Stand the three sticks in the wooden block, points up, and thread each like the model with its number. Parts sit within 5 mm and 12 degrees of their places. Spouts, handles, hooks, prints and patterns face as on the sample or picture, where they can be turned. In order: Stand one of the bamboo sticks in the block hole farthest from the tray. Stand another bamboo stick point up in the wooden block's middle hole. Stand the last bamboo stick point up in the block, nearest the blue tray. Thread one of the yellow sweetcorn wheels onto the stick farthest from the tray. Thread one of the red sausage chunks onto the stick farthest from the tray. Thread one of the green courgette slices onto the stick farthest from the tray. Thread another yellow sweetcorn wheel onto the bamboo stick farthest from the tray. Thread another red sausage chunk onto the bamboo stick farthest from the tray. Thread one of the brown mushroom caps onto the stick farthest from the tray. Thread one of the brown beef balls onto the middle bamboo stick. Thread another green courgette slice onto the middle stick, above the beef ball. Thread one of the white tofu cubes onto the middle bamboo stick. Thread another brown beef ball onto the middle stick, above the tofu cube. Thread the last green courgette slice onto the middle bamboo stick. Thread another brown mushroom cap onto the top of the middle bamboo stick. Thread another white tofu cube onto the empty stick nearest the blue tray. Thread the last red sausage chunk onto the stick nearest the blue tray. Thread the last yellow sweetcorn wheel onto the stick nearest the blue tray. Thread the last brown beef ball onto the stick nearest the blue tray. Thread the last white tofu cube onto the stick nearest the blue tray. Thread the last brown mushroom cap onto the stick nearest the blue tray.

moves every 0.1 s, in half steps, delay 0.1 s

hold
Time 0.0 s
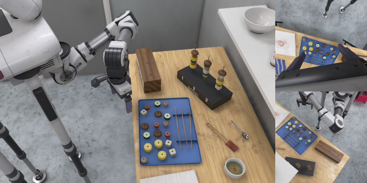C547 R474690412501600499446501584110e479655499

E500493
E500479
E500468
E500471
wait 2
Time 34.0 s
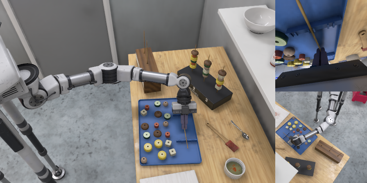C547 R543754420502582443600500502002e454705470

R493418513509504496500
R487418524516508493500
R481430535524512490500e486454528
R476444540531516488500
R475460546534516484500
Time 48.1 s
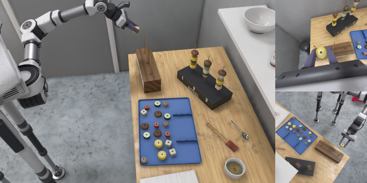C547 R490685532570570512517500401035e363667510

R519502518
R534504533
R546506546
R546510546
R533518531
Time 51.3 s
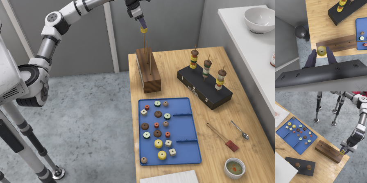C547 R499687542531595505517500401017e401656505

R502504500494500540500
R502504500495500536500
R500506500496500532500
R498518500498500522500
R500530500
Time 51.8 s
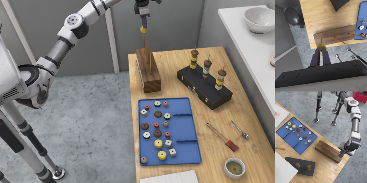C547 R500689542502600500516500401010e425655495

R500540502499498504500
R500544502
R504548503500500502500
hold
hold
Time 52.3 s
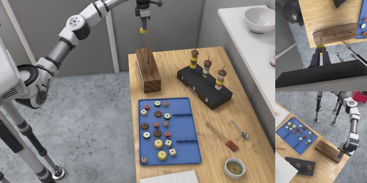C547 R499691541501600501517501401010e424657496

hold
R504544503
R504548503
R503548505
hold
hold
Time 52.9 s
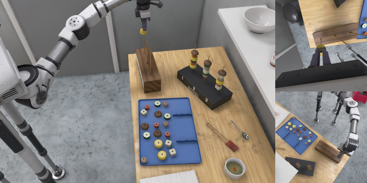C547 R499693541501600501517501401010e424657496

R506538503
R506542503498500500500
R505558505499500494500
R505574505501500486500
R503586505501500476500
R501588504502500470500
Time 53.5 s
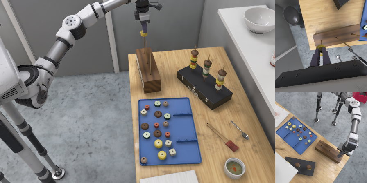C547 R499698542510599503516502401010e414659502

R501586504502500466500
R503588505503500462500
R503590505502500460500
R501588504502500460500
R502588502504500460500
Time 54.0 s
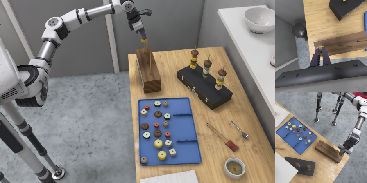C547 R499708543543590509517501401010e390668511

R500590502503500462500
R500588502503500464500
R502586502502500468500
R504584503500500478500
R504588503498500489500
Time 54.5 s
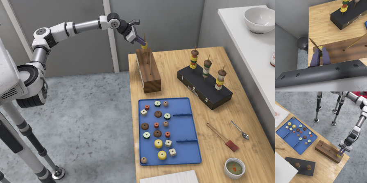C547 R498718543569571513517501401010e371684513

R506590503498500498500
R507588503
R513576505
R521560506
R521550506
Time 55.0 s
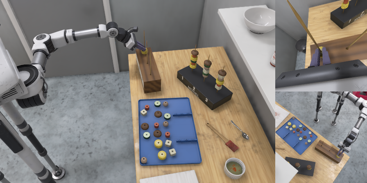C547 R499727543572569513517501401009e370690513

hold
hold
R500530498
R494518497
R491506496
R485492495
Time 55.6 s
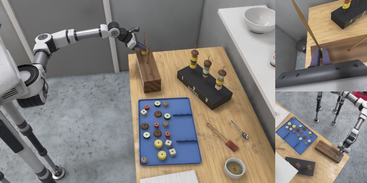C547 R500727543571569513517501401010e371689513

R469478490
R455466479500500500524
R462470444500502500500
R483484409
R501498388498504500500
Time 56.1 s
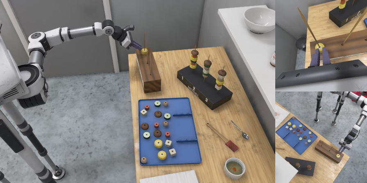C547 R492721535570570512516501401010e362685511

R510502386500504500500
R514502385500504500500
R514502385500504500500
R514504385498506500500
R516508385
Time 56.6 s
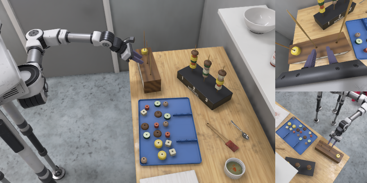C547 R495721506571570510513501401034e364682512

R522512386500504502500
R525516389500504502500
R529520390500504500500
R533524392500504500500
R537526393500504500500
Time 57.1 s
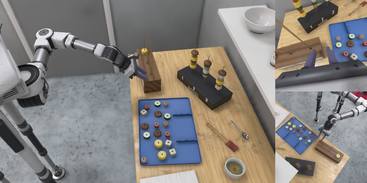C547 R501725478571570507510500401034e381684513

R538528395500504500500
R538528395500504500500e598524486
R538528395500504500500e601520481
R536528395500504500500e601520475
R536532395500504500500e605524463
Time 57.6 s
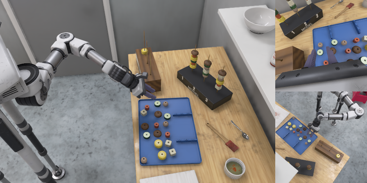C547 R511732451571570505507500400034e407691509

R538524395500504500500e602520458
R538528395500504500500e599524452
R538530397498504500500e594526445
R536526399e589524440
R529522414500502500500e571520448
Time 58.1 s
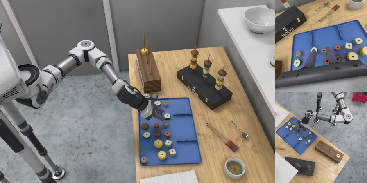C547 R521739424571570502503500400034e432696496

R523516435e556512454
R513510464500502500500
hold
hold
hold
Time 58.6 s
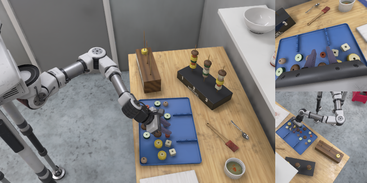C547 R525742412571570501502500400034e439698490

hold
R500518500
R500536500
R502546500
R502540500
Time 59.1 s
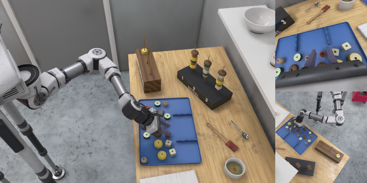C547 R525747412571570501502500400034e439701490

R500534500
R500526500
hold
R500506500
hold
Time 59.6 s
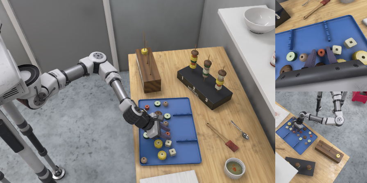C547 R525754413571570501502500400034e438705489

R500500500500500500497
R500500500500500500496
hold
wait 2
R500500500500500500497
hold
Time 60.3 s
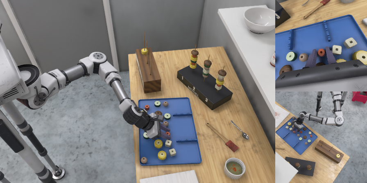C547 R525754412571570501502500400027e438705489

R500498500500500498497
hold
R500500500500500500497
hold
hold
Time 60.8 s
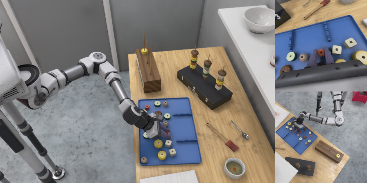C547 R525753413571570501502500400021e438705489

R500500500500500500497
hold
R500500500500500500496
R500500500500500500509
hold
R500500500500500500509
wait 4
